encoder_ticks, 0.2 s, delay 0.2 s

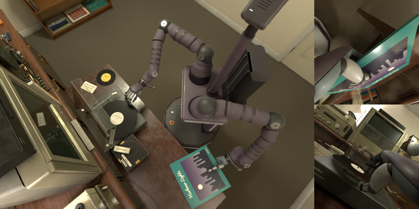R joints 38 71 49 126 -38 -35 -55, 561 93 122, 43 61 -67, 39 55 74, 40, tips 15 15 139, 21 69 141, 4 69 140, -13 70 136, -27 73 121. L joints -3 -75 -126 108 24 36 34, -46 531 3, 86 51 9, -7 -5 100, 1, tips 15 -34 139, 21 -50 140, 4 -50 140, -13 -49 137, -27 -49 121. Torso joints 506. Camera 303 590 1297, 5 -38 -92, -100 -9 -1
2480,2858,2607,3481,1619,1653,1425,40,15,15,139,21,69,141,4,69,140,-13,70,136,-27,73,121,2012,1197,619,3282,2326,2454,2435,1,15,-34,139,21,-50,140,4,-50,140,-13,-49,137,-27,-49,121,506

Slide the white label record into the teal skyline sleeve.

2484,2882,2607,3471,1595,1650,1427,40,15,14,139,21,69,141,4,70,140,-13,70,136,-27,73,121,2012,1197,619,3282,2326,2455,2436,0,18,-60,128,20,-37,134,4,-44,137,-12,-44,134,-27,-49,121,506
